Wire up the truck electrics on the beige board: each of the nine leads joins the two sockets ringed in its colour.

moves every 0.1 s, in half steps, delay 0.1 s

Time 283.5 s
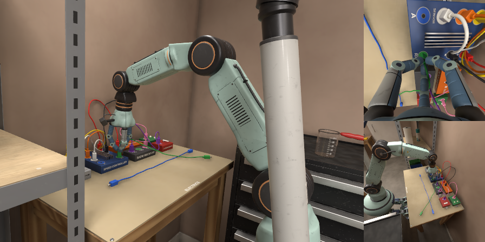C511 R447574470492600506454491588006t500489647i510505647m491506646e519489416

R503498500t500495500i503503500m497501501
R502494501t500490499i507505500m492504501
R499494502t500490499i508506499m491505500
R499496502t500495500i505503500m494504500
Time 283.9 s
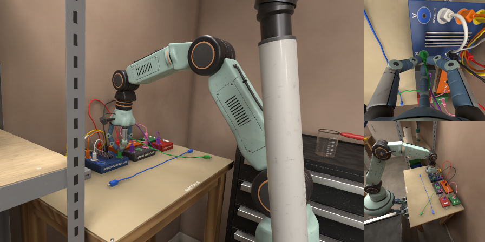C511 R448573470493600506454492589016t500483646i513508647m487507647e519489416

R500498500i502501500m498502500
hold
Rt500501500
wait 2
R500496500
R503488500
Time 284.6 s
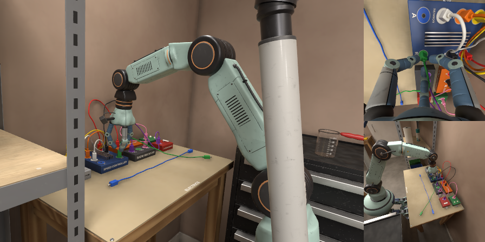C511 R448573470493600506454492589023t500481647i517510646m483510647e519489416

R511472496
R523460493498498499500
R547456502494490495500
R570460516486480491500
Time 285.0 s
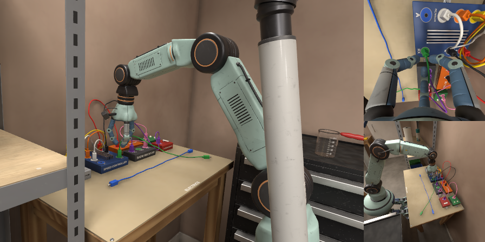C511 R450568470493600505454492588023t500481647i517510646m483510647e522487415

R584474533482468488500
R591490543478460482500
R592502549478456477500
R589508549479452472500
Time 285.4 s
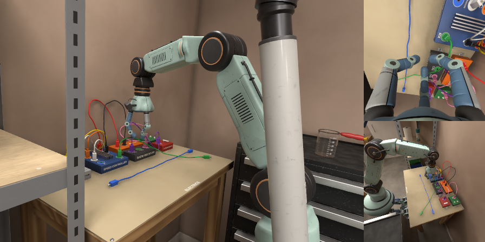C511 R468561475502600492435507576023t500481647i517510646m484510647e526486418

R584514548480450471500
R580516547481452469500
R580518547485450467500
R581522546489450466500
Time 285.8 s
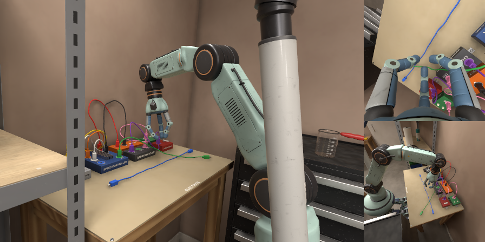C511 R487563485527595482417532546023t500481647i517510646m484510647e523493428

R581524546492450465500
R583526547495450465500
R583532544498454467500
R580536542501456470500
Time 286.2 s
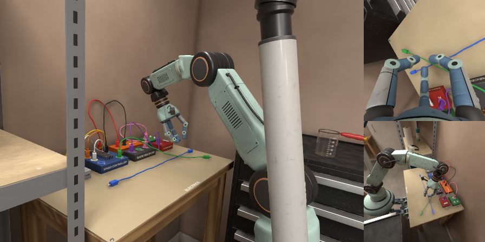C511 R506568496554584491417555512023t500481647i517510646m484510647e522497432

R569538536503464474500
R557540528504472480500
R539538519502484488500
R524530509501492496500
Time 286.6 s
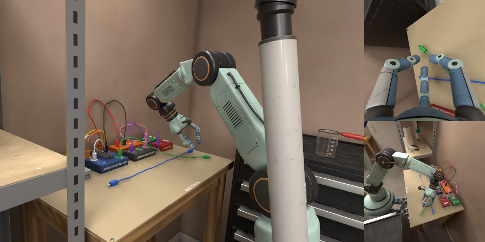C511 R522576504569572507428569491023t500481647i517510646m484510647e523496433

R510518503
hold
hold
R500500500
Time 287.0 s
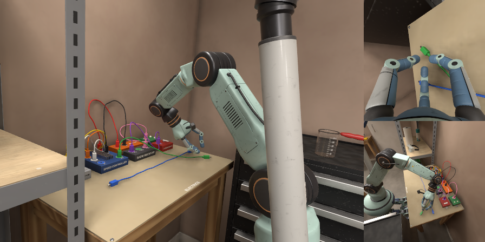C511 R525580505570571510430571489023t500481647i517510646m484510647e524496433

hold
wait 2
R513504500501500498500
R526508500
R531514500502502501500
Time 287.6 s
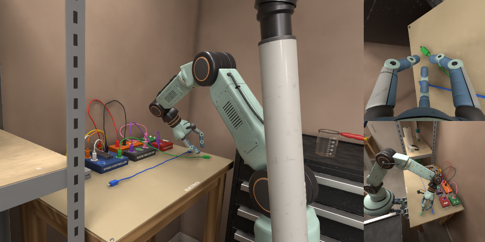C511 R526580505570570510430571489023t500481647i517510646m484510647e524496433

R531520497
R525522497500502500500
R516520500
R508518499
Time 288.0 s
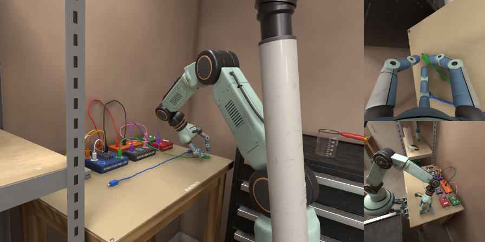C511 R532584505570571510430571491023t500481647i517510646m484510647e526495433

R504514501t500505500i496497500m504497500
R502508501
R500506500i496498500
Rt500502499i497499499m504499498
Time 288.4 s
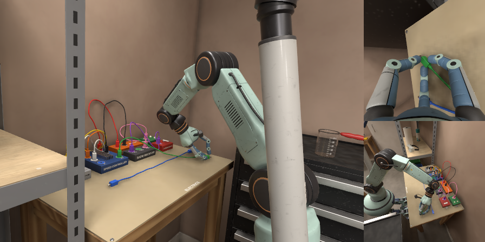C511 R534587505570571510430571491016t500484647i515507646m486507647e526496434

Rt500505497i493498496m508497496
Rt500509495i487494493m514494492
Rt500512493i483492489m518492489
Rt500509495i483493490
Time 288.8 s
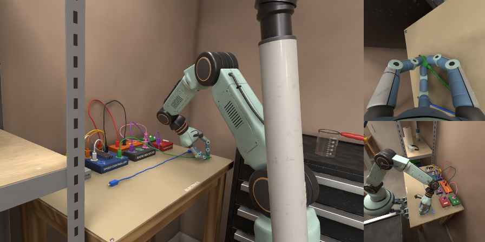C511 R534587505570571510430571491010t500489644i513505645m487505646e526496434

Rt500507497
Rt500506497i483494490
hold
Rm518494490
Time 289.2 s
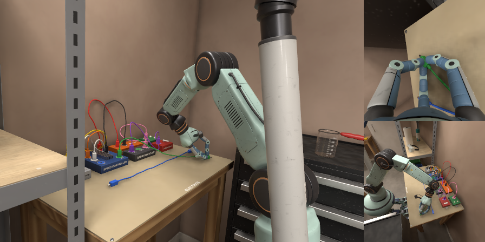C511 R534587505570571510430571491007t500492643i513504645m488504645e526496434

hold
R500498500i482495490
R500494500
R500480500t500505497
R497460500
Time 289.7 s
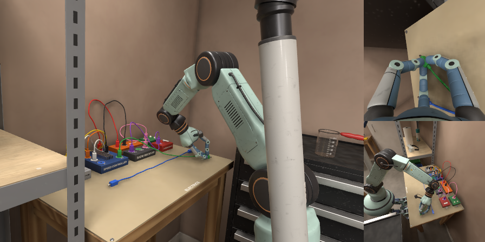C511 R534587505570571510430571491007t500492643i512504645m488504645e526496434

R492442501500500510500
R483426499495498525500m518495490
R468420497494498536500
R448420497493498546500
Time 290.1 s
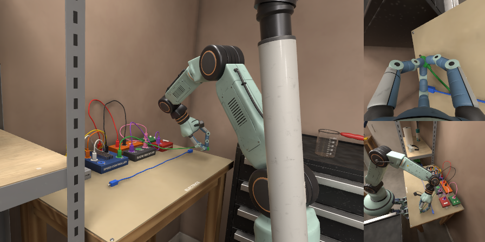C511 R532575505564576509424564489007t500492643i512504645m488504645e529490429

R434434498492498551500
R426446499491496555500t500505498i481495490m519495490
R424464498491496555500
R422478498490498556500
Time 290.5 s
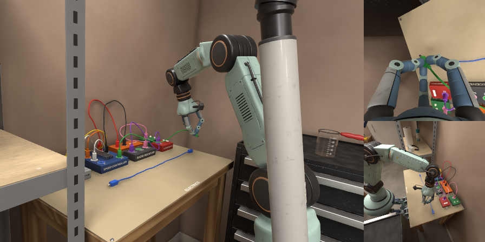C511 R517561504531595505406532485007t500492643i512504645m488504645e535485424

R419490498490498556500m519495489
R416500498490498556500
R414512497489498558500
R416524496487496557500i481495489
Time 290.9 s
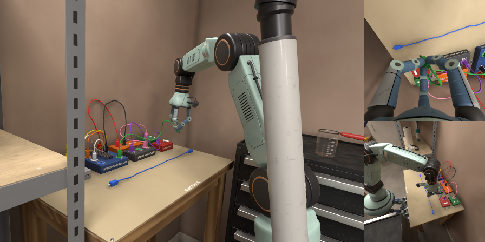C511 R498557503490600499402490482007t500492643i512505645m488504645e538484424

R416534496488496555500t500504498m520496489
R413544493488498552500i481496489
R416548488490498544500
R423550486493500533500i480496489
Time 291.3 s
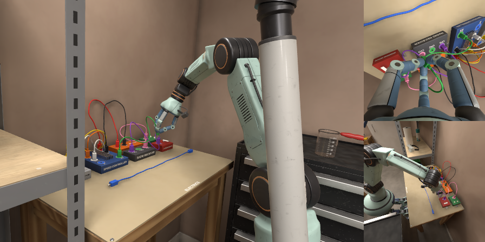C511 R478563502453588490414452482007t500492643i512505645m488505645e537487429

R437546485496500520500
R458536489498500509500
R472524493t500508496i483492490m518492489
R485512496
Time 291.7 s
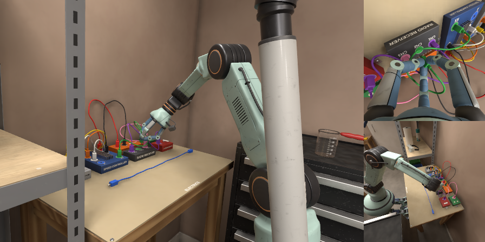C511 R464572499439578487424438483007t500492643i512505645m488505645e533490432

R494506498
R498504499
hold
hold
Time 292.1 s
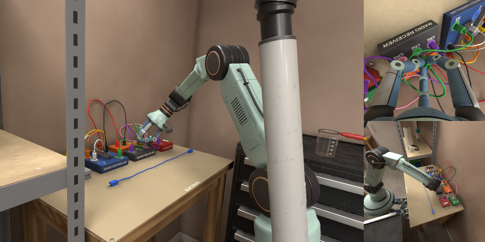C511 R462573499439578487424437483006t500493643i513504645m488504645e533491433

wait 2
R503504500501500498500
R505508497
R505510497501500498500
R503512500
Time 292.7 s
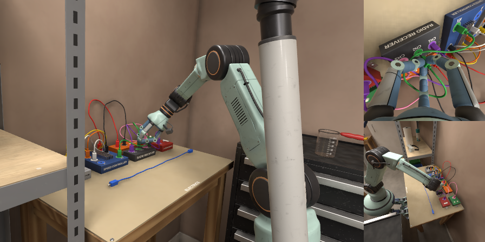C511 R463574498439578488423438483006t500493643i513504645m488504645e533491432

R499510502
R499510502
R500508500
R498510499
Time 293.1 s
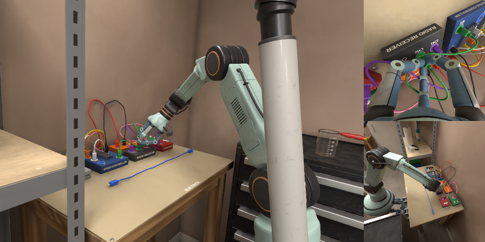C511 R463576498440579488423438482006t500493643i513505645m488504645e532491433

R498512499i482492490
R498514499
hold
hold
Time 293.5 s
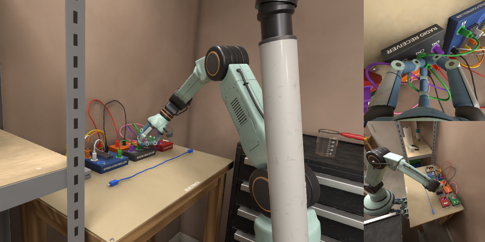C511 R463577498439579488423438482006t500494643i513505645m488505645e532492433

R498504499m518491490
R500500500t500501499i487495494m512494494
Rt500493502i497501499m502501499
Rt500487503i504505501m495505501
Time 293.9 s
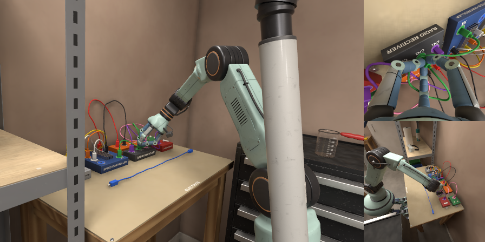C511 R463577498439579488423438482006t500493643i513505645m488505645e532491433

R500502500t500486503i505506501m494506501
Rt500488503i505505501m494506501
Rt500492502m495504501
R500498500501500498500m496503501
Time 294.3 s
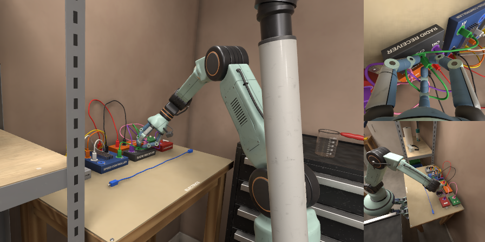C511 R463577498440579488423438483024t500480646i517510646m483510646e532491433

R497490497505500481500i500499500
R491482495510500462500t500499500i499499499m500500499
R485478496516502449500t500507498i493496497m507495497
R484480497520502441500t500513495i486492493m515491493
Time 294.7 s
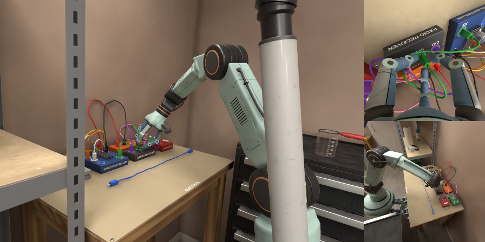C511 R463576498451587491415451480030t500476647i518510646m480512647e531491431

R484484497518504443500t500504500i498499501m502498501
R486490499516504451500t500507501i496498502m504498502
R491496498511502470500t500502503i502502504m498501504
Rt500503501i498499501m502499501
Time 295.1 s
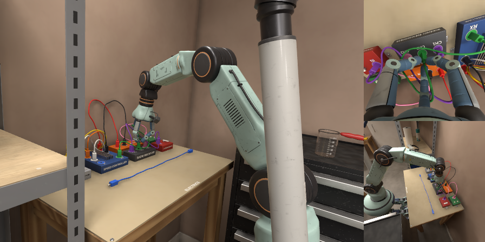C511 R461572498489599504403490479013t500484646i512507645m487507645e522494429

Rt500503499i497498498m504498498
Rt500510495i487492493m513492493
Rt500518490i479487485m522488485
Rt500502499i499499499m502499499
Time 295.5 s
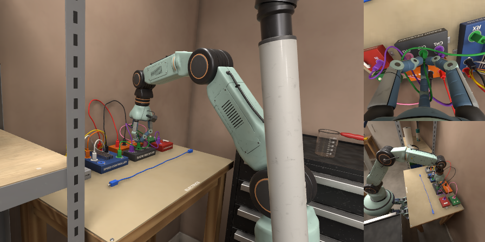C511 R461572497494600506402496479003t500490646i508505645m492505645e520495428

Rt500503499i497499499m503499499
hold
R502500501
R503502503i496498498m504498498
R504504501
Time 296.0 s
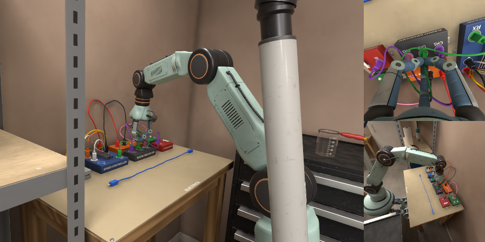C511 R461572498494600506402495479003t500490646i507505645m492505645e520495428

R504506501
R502512501
R500518500
R500522500
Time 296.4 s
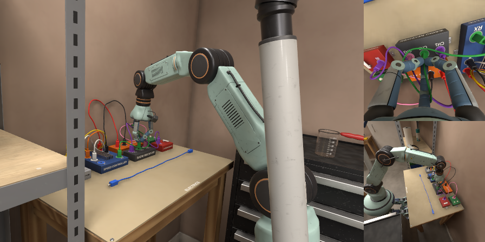C511 R461573498494600507402495479002t500490646i507505644m492504645e521495428

R499526502
R497532503t500505498i496497499m505497498
R497530503i495497498m506497497
R502520501t500506497i494496498m507496497
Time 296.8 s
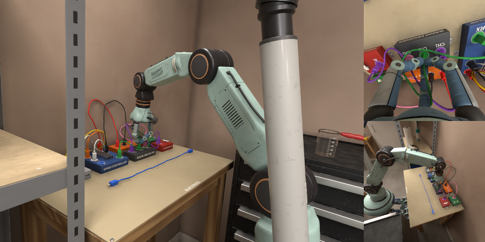C511 R461574498493600507402495479002t500490646i507504643m492504644e520495429

R502510501t500507496i493496497m508496496
R502502501t500508496i492495496m509495495
R503496500m510495495
R502494501t500504498i496497498m506497497
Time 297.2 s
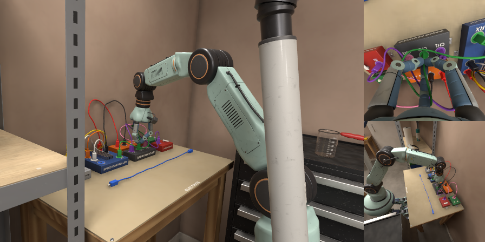C511 R461574498494600506402495479002t500491645i507504644m492505645e520495429

R500492500t500496500i504501501m498501500
Rt500491501i509505502m492504501
Rt500490501i510505502m491505501
Rm492504502
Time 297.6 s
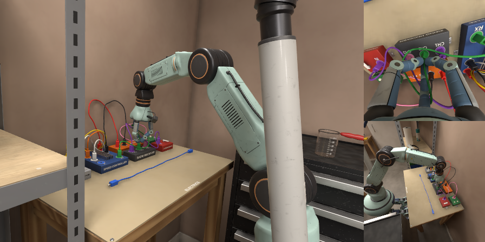C511 R461573498494600506402495479007t500488645i509506645m491506645e521495428

Rm496502501
Ri501501500
hold
hold
R500496500
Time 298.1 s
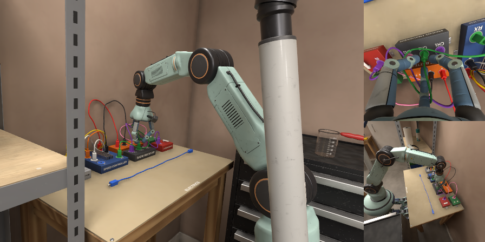C511 R461573498494600506402495479023t500480646i517510646m483509646e521495428

R503488500
R510470498
R516456490498502499500
R517454470501518493500
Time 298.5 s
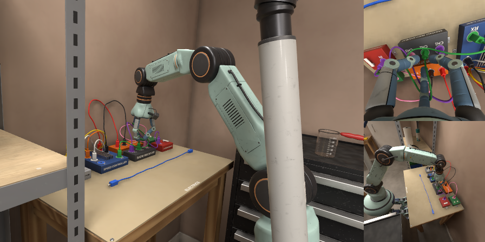C511 R463568497494600506402495479023t500480646i517510646m483509646e522494428

R511462452501538486500
R504476439498552480500
R499490435495562478500
R497500438493566477500
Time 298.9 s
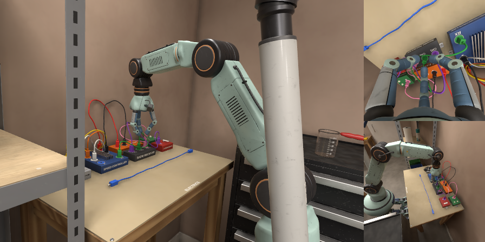C511 R465561486507600505401506510023t500480646i517510646m483509647e523490422

R494506444491568477500
R492510447486568479500
R493510448484568482500
R495512449483568483500
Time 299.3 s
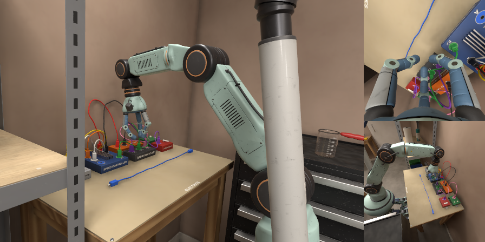C511 R464562473523597490420524555023t500480646i517510646m483509647e517494422

R495512449480570484500
R494514454479568488500
R495514452476568491500
R496516451477568494500
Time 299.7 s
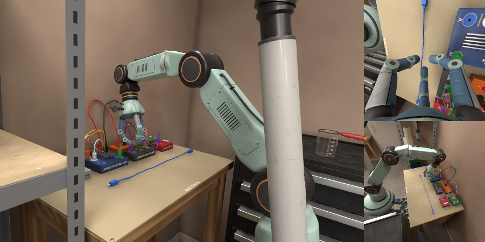C511 R463565462521591465460541582023t500480646i517510646m483509647e514498426

R498516452477568497500
R496518451474568500500
R498522449475568503500
R495526447478566505500
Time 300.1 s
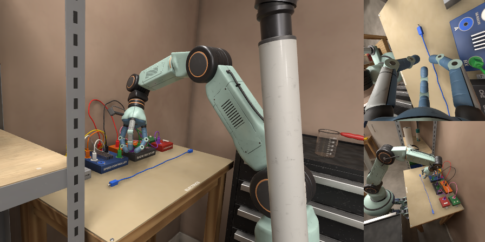C511 R461569450499582443505557582023t500480646i517510646m483509647e519494425

R495528447481562508500
R497532453484554507500
R498534462488542505500
R494532472493526505500
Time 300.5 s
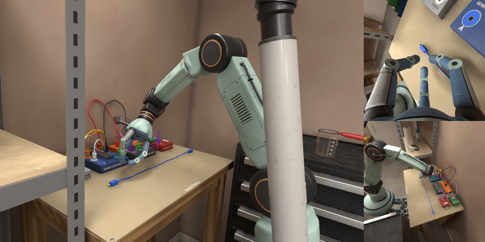C511 R460575439469573439535569564023t500480646i517510646m483509647e527486420

R495526481497512503500
R498514490
hold
R500502500
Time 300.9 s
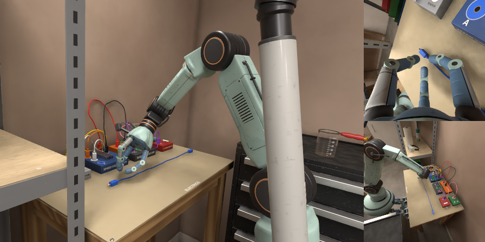C511 R458579435462571440539571559023t500480646i517510646m483509647e528485418

hold
hold
hold
R493502489
R488508477
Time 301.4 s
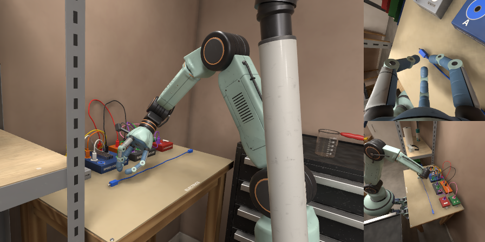C511 R458580435462571440539571559023t500480646i517510646m483509647e528485418

R487514471500500503500
R486520473
R489522478
R493522486
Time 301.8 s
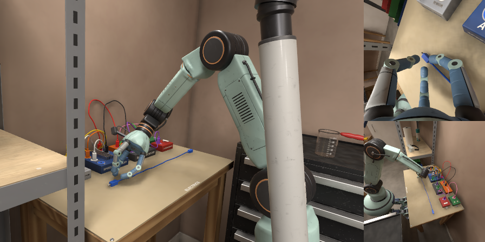C511 R456583430461570440538571560023t500480646i517510646m483509647e527485417

R496516492
R498512496t500504500i496498500m504498500
R498508499
R500506500t500504500i496498500m504498500
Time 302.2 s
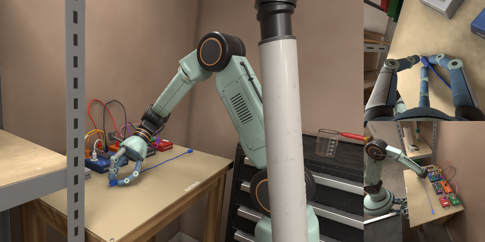C511 R454586428461571440538571560022t500481646i516510646m483509647e525486417

Rt500501499i498499499m502499499
R500502500t500505497i493497496m508497496
Rt500507496i489495494m511495494
Rt500510495i485492491m516493491
